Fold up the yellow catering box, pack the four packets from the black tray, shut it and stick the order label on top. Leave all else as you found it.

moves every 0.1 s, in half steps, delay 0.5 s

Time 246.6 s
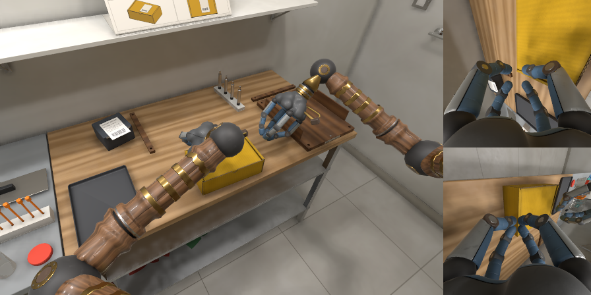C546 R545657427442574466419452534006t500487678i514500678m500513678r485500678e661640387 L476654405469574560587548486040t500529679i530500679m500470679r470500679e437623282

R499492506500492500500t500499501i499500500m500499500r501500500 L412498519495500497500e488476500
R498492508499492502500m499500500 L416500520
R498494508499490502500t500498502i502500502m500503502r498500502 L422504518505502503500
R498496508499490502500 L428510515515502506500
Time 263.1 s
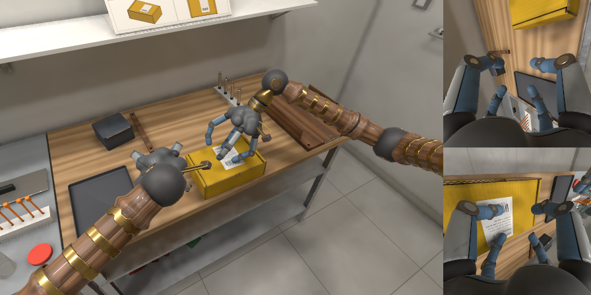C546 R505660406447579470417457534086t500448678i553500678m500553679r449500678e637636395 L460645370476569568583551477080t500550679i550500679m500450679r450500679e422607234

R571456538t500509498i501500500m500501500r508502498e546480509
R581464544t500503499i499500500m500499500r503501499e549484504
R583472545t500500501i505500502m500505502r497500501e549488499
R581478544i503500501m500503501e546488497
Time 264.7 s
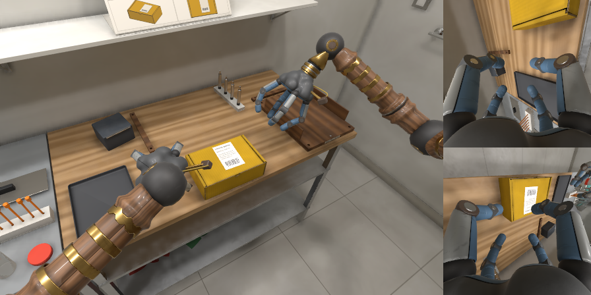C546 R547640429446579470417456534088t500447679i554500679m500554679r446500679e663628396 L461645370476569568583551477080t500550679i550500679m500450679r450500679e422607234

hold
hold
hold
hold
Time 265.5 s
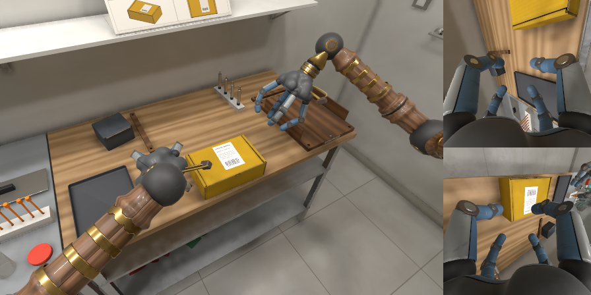C546 R547640429446579470417457534088t500447679i554500679m500554679r446500679e663628396 L461645370476569568583551477080t500550679i550500679m500450679r450500679e422607234

done
